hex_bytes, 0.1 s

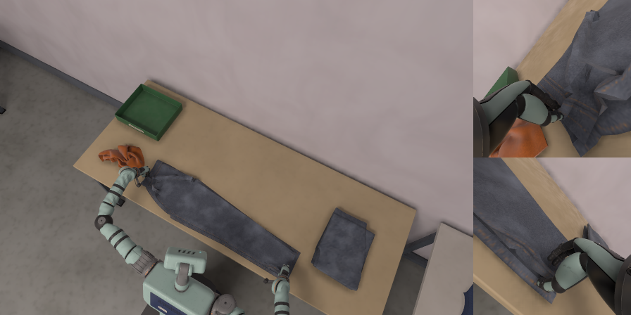R 282 1912 235, 0 100 0, 49 0 87, 36, tips 13 15 104, 18 64 105, 3 64 105. L -519 1912 810, 0 100 0, -60 0 -80, 0, tips 13 -30 105, 19 -42 106, 3 -40 105. Base. Camera 2741, 2 90 44, 100 -2 0

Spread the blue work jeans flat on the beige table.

8008008008008008009447FF8228008007E68008007DF800800800800800800800FFF800800800800800800800800800800800800
